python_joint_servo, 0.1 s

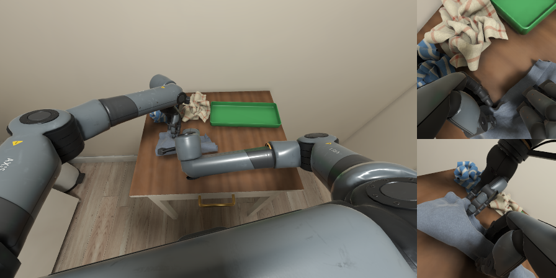R joints 39 34 -78 108 6 -85 98, 493 -19 824, 3 0 -100, 98 -20 3, 25, tips 17 25 123, 25 67 125, 6 65 124, -14 63 121. L joints 72 23 -85 62 85 -74 37, 571 34 829, -63 20 -75, -72 22 66, 16, tips 17 -30 124, 25 -63 124, 6 -63 125, -14 -63 121. Torso joints 695. Base. Head -13 56. Camera 118 -16 1437, 54 -12 -83, -22 -98 0
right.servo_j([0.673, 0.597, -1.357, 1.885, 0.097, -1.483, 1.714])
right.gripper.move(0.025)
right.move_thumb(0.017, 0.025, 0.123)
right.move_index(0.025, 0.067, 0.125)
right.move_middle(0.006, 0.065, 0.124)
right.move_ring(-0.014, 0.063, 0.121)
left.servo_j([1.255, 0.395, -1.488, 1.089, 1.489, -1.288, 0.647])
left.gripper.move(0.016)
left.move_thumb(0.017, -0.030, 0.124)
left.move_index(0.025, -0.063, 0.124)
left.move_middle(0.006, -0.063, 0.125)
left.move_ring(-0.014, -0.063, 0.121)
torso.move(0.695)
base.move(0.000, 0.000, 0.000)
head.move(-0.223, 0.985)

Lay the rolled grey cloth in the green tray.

right.servo_j([0.672, 0.595, -1.359, 1.879, 0.100, -1.478, 1.713])
right.gripper.move(0.010)
right.move_thumb(0.017, 0.035, 0.121)
right.move_index(0.024, 0.061, 0.123)
right.move_middle(0.006, 0.063, 0.123)
right.move_ring(-0.014, 0.061, 0.121)
left.servo_j([1.255, 0.392, -1.488, 1.084, 1.490, -1.288, 0.644])
left.gripper.move(0.021)
left.move_thumb(0.017, -0.027, 0.124)
left.move_index(0.025, -0.066, 0.124)
left.move_middle(0.006, -0.066, 0.125)
left.move_ring(-0.014, -0.066, 0.121)
